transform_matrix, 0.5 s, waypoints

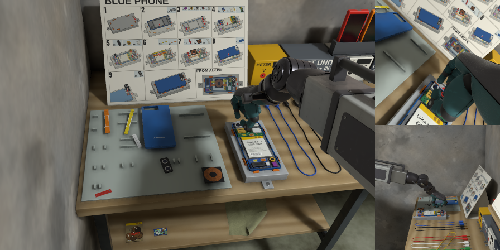R 356 -560 51, 5 6 -100, 56 -83 -2, 0, tips 17 34 104, 18 62 104, 6 36 87, -9 31 79, -18 32 71. Base. Camera 356 107 588, 15 -74 -65, -97 -25 6
matrix: 0.827 0.560 0.049 0.356 0.558 -0.828 0.058 -0.560 0.073 -0.021 -0.997 0.051; gripper: 0.000; thumb: 0.017 0.034 0.104; index: 0.018 0.062 0.104; middle: 0.006 0.036 0.087; ring: -0.009 0.031 0.079; little: -0.018 0.032 0.071
base: 0.000 0.000 0.000

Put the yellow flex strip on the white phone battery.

matrix: 0.560 0.828 0.019 0.447 0.826 -0.560 0.065 -0.540 0.065 -0.021 -0.998 0.052; gripper: 0.001; thumb: 0.017 0.035 0.104; index: 0.018 0.061 0.104; middle: 0.006 0.035 0.086; ring: -0.009 0.031 0.078
